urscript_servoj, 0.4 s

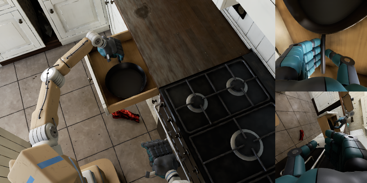R joints 42 9 100 80 -103 -22, 507 38 894, -14 88 -45, 37 47 80, 26, tips 0 -28 180, 43 24 184, 14 24 184, -14 24 184, -43 24 184. L joints 22 74 60 78 -71 -32, 564 734 779, 45 3 -89, -88 15 -44, 14, tips 0 27 180, 43 -13 183, 14 -13 183, -14 -13 183, -43 -13 183. Torso joints 337. Camera 383 -204 2164, 13 41 -90, 92 -38 -4
servoj([0.7265, 0.1616, 1.7389, 1.4004, -1.7929, -0.3834]) # right
rq_move(212) # right
set_thumb([0.000, -0.028, 0.180]) # right
set_index([0.043, 0.024, 0.184]) # right
set_middle([0.014, 0.024, 0.184]) # right
set_ring([-0.014, 0.024, 0.184]) # right
set_little([-0.043, 0.024, 0.184]) # right
servoj([0.3917, 1.2895, 1.0457, 1.3567, -1.2315, -0.5527]) # left
rq_move(233) # left
set_thumb([0.000, 0.027, 0.180]) # left
set_index([0.043, -0.013, 0.183]) # left
set_middle([0.014, -0.013, 0.183]) # left
set_ring([-0.014, -0.013, 0.183]) # left
set_little([-0.043, -0.013, 0.183]) # left
set_torso([0.337])

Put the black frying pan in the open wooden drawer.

servoj([0.3733, 1.2958, 1.0811, 1.3274, -1.2155, -0.5299]) # left
rq_move(254) # left
set_thumb([0.000, 0.004, 0.170]) # left
set_index([0.043, -0.002, 0.179]) # left
set_middle([0.014, -0.003, 0.179]) # left
set_ring([-0.014, -0.002, 0.179]) # left
set_little([-0.043, -0.003, 0.179]) # left
